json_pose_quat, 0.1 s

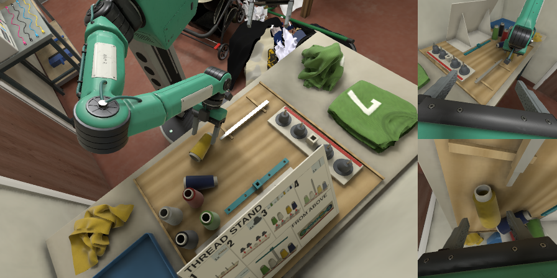R 410 -351 72, -3 -64 -77, 100 -4 0, 70. L 471 41 253, 22 -88 -41, -97 -21 -7, 110. Camera 704 -587 769, -35 30 -89, 86 49 -17
{"right": {"position": [0.410, -0.351, 0.072], "rotation": [0.233, 0.679, 0.652, -0.245], "gripper": 0.070}, "left": {"position": [0.471, 0.041, 0.253], "rotation": [0.318, 0.643, -0.541, 0.439], "gripper": 0.110}}

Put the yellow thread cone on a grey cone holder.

{"right": {"position": [0.411, -0.357, 0.042], "rotation": [0.233, 0.679, 0.653, -0.244]}, "left": {"position": [0.471, 0.040, 0.253], "rotation": [0.318, 0.642, -0.541, 0.440]}}
